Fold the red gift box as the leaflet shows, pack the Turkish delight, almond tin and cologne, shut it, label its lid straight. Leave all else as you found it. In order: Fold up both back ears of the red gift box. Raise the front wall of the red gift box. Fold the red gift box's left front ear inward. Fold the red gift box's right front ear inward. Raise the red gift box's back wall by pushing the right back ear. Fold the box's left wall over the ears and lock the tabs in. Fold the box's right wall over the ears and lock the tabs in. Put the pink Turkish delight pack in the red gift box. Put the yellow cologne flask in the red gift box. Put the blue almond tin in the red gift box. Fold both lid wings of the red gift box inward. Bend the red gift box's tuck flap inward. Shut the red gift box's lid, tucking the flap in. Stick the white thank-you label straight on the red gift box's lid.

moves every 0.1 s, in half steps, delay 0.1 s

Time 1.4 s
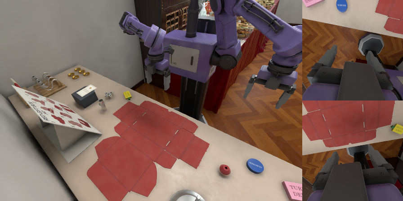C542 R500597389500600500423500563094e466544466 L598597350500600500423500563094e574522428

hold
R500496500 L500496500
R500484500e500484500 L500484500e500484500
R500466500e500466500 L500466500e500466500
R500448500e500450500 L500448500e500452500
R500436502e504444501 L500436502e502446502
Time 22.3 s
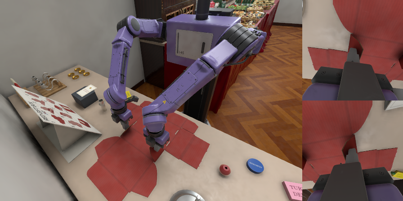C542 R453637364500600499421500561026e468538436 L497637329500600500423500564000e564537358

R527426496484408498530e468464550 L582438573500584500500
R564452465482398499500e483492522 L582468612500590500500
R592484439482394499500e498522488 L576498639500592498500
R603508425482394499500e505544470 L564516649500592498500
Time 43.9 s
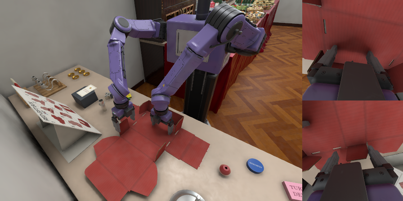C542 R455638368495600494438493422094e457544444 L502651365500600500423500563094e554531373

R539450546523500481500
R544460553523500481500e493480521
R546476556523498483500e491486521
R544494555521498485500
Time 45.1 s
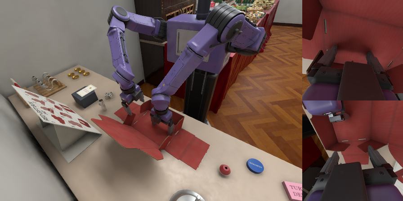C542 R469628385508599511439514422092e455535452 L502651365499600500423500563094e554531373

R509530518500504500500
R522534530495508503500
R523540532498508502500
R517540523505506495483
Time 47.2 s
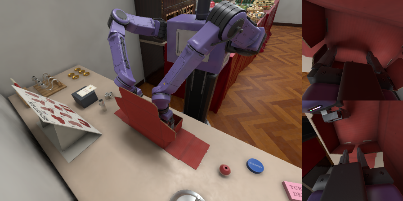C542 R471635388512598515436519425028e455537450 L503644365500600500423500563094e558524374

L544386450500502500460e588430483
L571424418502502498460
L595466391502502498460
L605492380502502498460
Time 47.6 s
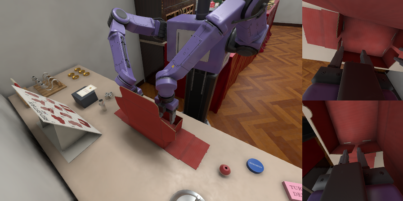C542 R471634388511598514436518425028e455537451 L511626356499600500423500564040e574515369

L611514381500502498475
L611530383
L610544387e574526442
Re494514499 L607558393e570538442
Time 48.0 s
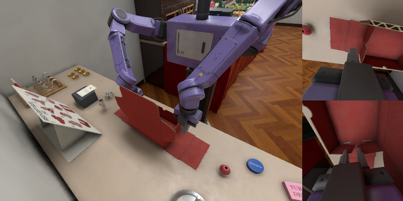C542 R471634388511598514436518425028e455537451 L531628336499600500424500564000e587516360

L595576405500502500500e551550445
L576592425e528558452
L546592452
L520580475
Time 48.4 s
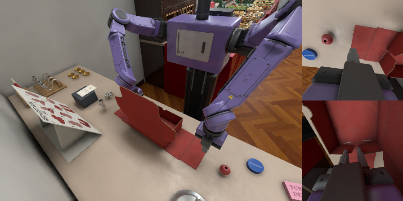C542 R471634388511598514436518425028e454538451 L547640322499600501424499565000e594525351

L503552490
L499528496
hold
hold
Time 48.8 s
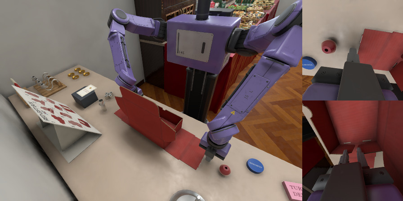C542 R471635388511598514436518425028e454538451 L548649320499600500424499565000e592529349

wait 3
L494502497
hold
hold
L497504495
hold
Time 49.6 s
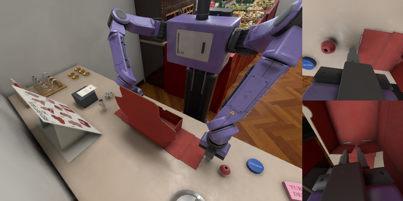C542 R471634388511598514436518425028e454538451 L548649320499600500424499565000e592529349

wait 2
R497524495493500505500 L496510497500500498500
R495524495488500510500 L494518499
R495524495484500512500 L492520501
R497524495484498512500 L490518502500498498500
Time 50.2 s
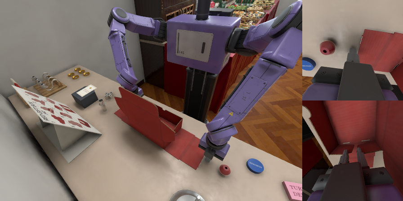C542 R471635387506599509435511425027e455536452 L548651320500600500424500565000e591530349

L487512504
L485506506
L487502504
R498526500 L491500503
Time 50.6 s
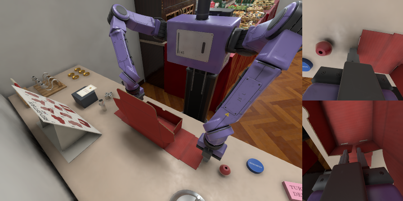C542 R471634387503600504435505424028e455534453 L546652321501600500424501564000e588530349

L496496499
L496492499
L496486499
L494482499502500500500
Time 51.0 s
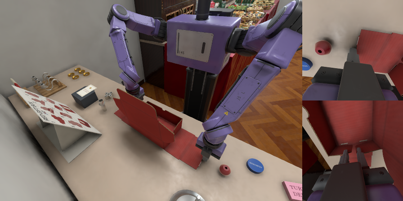C542 R471634387503600504435505424027e455534453 L546650321501600500424501565000e589529350

L494480501504500503500
L491478503507502505500
L489478504509500509500
L487478506510500512500
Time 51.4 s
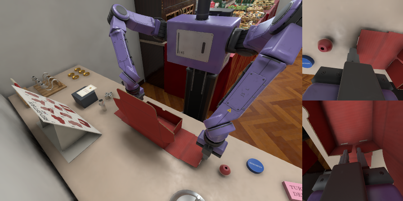C542 R471634387503600504435505424027e455534453 L546646322498600502424497565000e592528350

L485476508512500514500
L482476509512500514500
L478476513514500514500
L475478516512500514500
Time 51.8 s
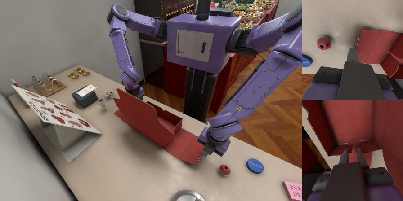C542 R471634387502600504435505424027e455534453 L544641323490599509424487564000e599528349

L473478518512500512500
L471480520511500510500
L466488523507500507500
L464496525e494502499
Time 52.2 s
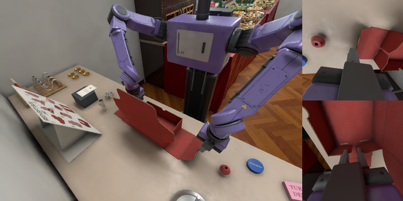C542 R471634387502600504435505424028e455534453 L540637327484598514425479563000e603527349

L462512527
L464524525
L468530523
L470524522498500498500
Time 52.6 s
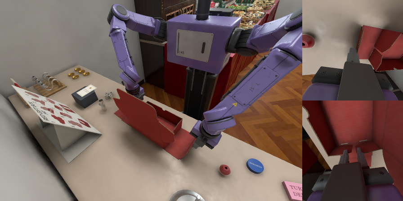C542 R471634387503600504435505424028e455534453 L535639331484598514426478563000e599528348

L473500520500500498500
L471472520502500500512
L468458521505500505500
L466454523507500507540
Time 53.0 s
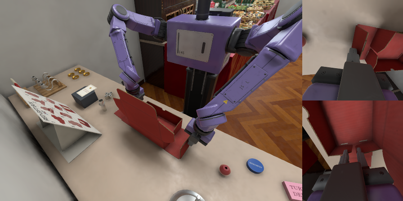C542 R471634387503600504435505424027e455534453 L530636335483597515426478563012e596526350

L466464523512500514500
L464476525515500519519
L462492527521500523500
L461504528521500523500
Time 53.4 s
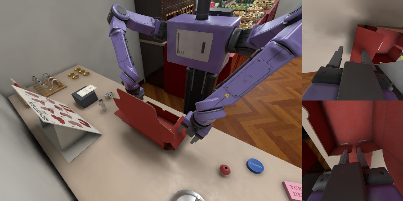C542 R471634387503600504435505424028e455534453 L525631340474594522428466561058e600527349

L471508520516500517500
hold
hold
L494504499
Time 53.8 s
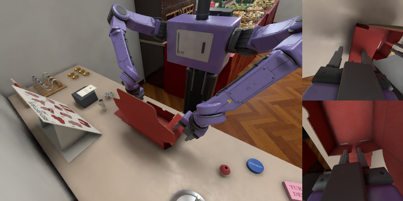C542 R471634387503600504435505424027e455534453 L522631342467590529431456558058e603531346

hold
hold
R500526502507500495496 L478508515507500507492
R500526502509500491500 L459512530512500512488
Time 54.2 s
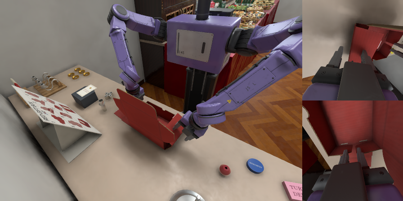C542 R471635387503600504435505424023e455534453 L521632343466589529432455558050e603532346

R500524502509500491500 L448518539
L450522537502500502497
R500522502503500496500 L462524527489500494500
L476524514477500490500
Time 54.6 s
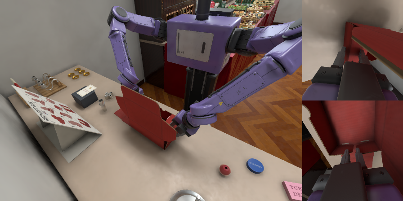C542 R471635387506599508436510424020e455536452 L513634349463588531433452557043e597534346

L487518504479500491500
Le478486513
hold
hold
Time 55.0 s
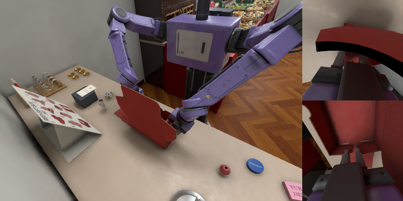C542 R471635387507599508435511424020e455536452 L512636350466591523432459561044e591530349

hold
hold
L495512495480498497493
L493518493458496494488
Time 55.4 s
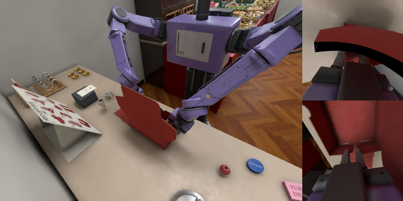C542 R471635387506599509435511424020e455536452 L512637350466592521431461561042e590530349

L491522491442494495500
L489520490441492499500
L492516489457494502500
Le431480579
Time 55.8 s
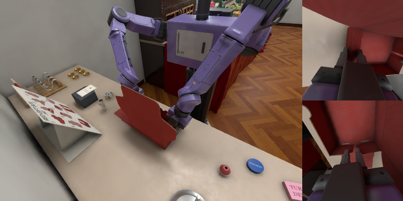C542 R471635387507599508435511424020e455536452 L511639349468594489428483568032e570517370

L497506493492498501497
L497504493498500500496e483498520
L495504495500500500500e490500513
L494504497e490500511
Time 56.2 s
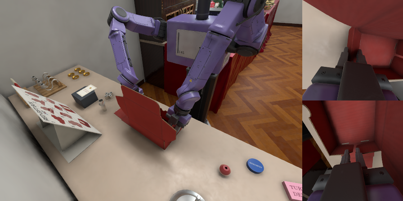C542 R471635387506599508435511424020e455536452 L511639349468594486428486568029e566516375

Le490500511
hold
L494504497500500500503e490500513
Le488500514
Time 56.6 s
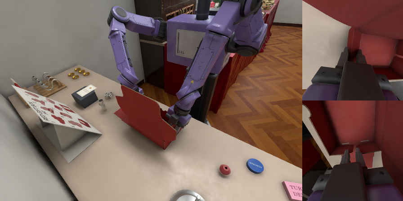C542 R471635387506599508435511424020e455536452 L511639349468594486428486568032e564515377

Le487500518
L496502497500500500497e487500518
L496502497500500500492e485502520
L495506495488498502500e493502509
